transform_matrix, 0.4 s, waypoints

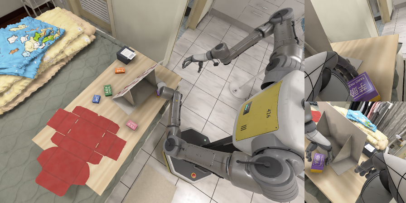R 427 -369 318, 3 13 -99, 99 15 5, 104, tips 9 -10 133, 25 111 135, 6 113 135, -11 113 131. L 546 -180 158, -8 -10 -99, -62 78 -3, 61, tips 12 -13 134, 25 -90 136, 7 -91 135, -11 -90 132. Base. Camera 465 402 1140, 10 -42 -90, -89 -45 11
right matrix: -0.158 0.987 0.031 0.427 0.980 0.153 0.127 -0.369 0.120 0.051 -0.991 0.318; gripper: 0.104; thumb: 0.009 -0.010 0.133; index: 0.025 0.111 0.135; middle: 0.006 0.113 0.135; ring: -0.011 0.113 0.131
left matrix: -0.781 -0.620 -0.078 0.546 -0.613 0.784 -0.095 -0.180 0.120 -0.027 -0.992 0.158; gripper: 0.061; thumb: 0.012 -0.013 0.134; index: 0.025 -0.090 0.136; middle: 0.007 -0.091 0.135; ring: -0.011 -0.090 0.132
base: 0.000 0.000 0.000

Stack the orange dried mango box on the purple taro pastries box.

right matrix: -0.159 0.987 0.032 0.428 0.980 0.153 0.127 -0.369 0.120 0.051 -0.991 0.319; index: 0.025 0.113 0.135
left matrix: -0.781 -0.620 -0.078 0.545 -0.613 0.785 -0.095 -0.180 0.120 -0.027 -0.992 0.174; gripper: 0.066; thumb: 0.012 -0.010 0.134; index: 0.025 -0.092 0.135; middle: 0.007 -0.092 0.135; ring: -0.011 -0.092 0.132
